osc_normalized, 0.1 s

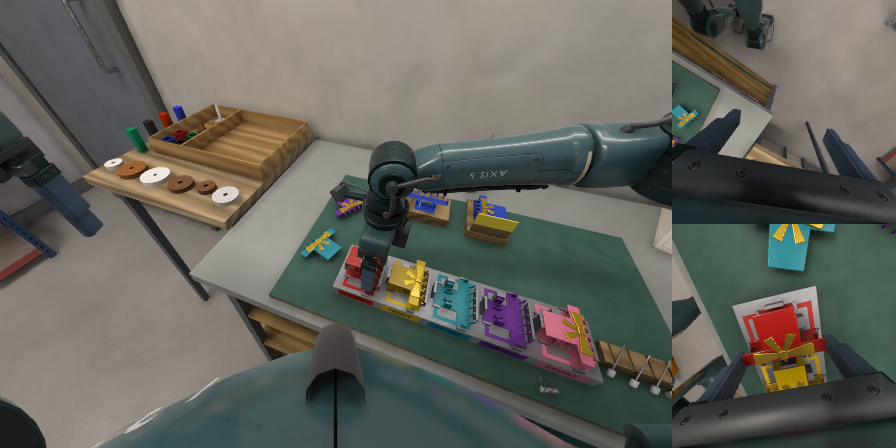R 397 -76 909, 0 0 -100, 93 -37 0, 100. L 310 342 1105, 0 0 -100, 0 100 0, 110. Base. Head 0 46. Camera 110 0 1310, 70 0 -72, 0 -100 0

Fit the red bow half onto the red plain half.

[-0.003, 0.000, -0.004, -0.007, 0.000, -0.007, -0.69, 0.000, 0.000, 0.000, 0.000, 0.000, 0.000, -1.00, 0.000, 0.000, 0.000, 0.000, 0.000]
